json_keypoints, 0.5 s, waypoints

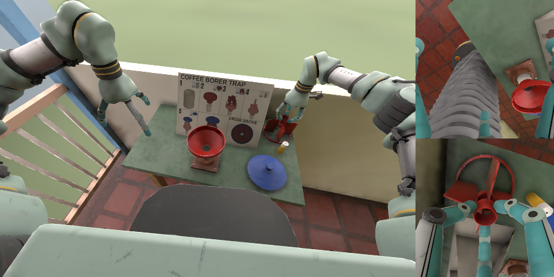R 622 -324 918, 0 0 -100, -92 39 0, 28, tips 0 -21 147, 20 11 147, -19 11 147. L 419 279 1059, -5 1 -100, 98 -17 -5, 142, tips 0 90 142, 78 -45 142, -78 -45 142. Base. Camera 101 6 1395, 61 5 -79, 8 -100 0
{"right": {"points": [622.0, -323.7, 1038.1, 644.0, -333.2, 918.1, 599.4, -314.3, 918.2], "thumb": [0.0, -21.3, 147.3], "index": [19.7, 11.4, 147.1], "middle": [-19.5, 11.3, 147.1]}, "left": {"points": [424.5, 278.1, 1178.9, 498.6, 265.1, 1055.2, 339.0, 292.4, 1062.9], "thumb": [0.0, 90.2, 142.1], "index": [78.2, -45.1, 141.9], "middle": [-78.1, -45.2, 141.9]}, "base": [0.0, 0.0, 0.000]}

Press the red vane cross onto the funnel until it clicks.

{"right": {"points": [622.2, -323.5, 1037.6, 645.8, -333.8, 917.6, 597.9, -313.5, 917.7], "thumb": [0.0, 16.7, 119.9], "index": [-24.0, -13.8, 104.2], "middle": [24.2, -14.0, 104.2]}, "left": {"points": [424.8, 278.1, 1178.8, 498.8, 265.0, 1055.1, 339.2, 292.3, 1062.8], "index": [78.9, -45.4, 141.8], "middle": [-78.3, -45.5, 141.6]}, "base": [-0.1, 0.0, 0.000]}
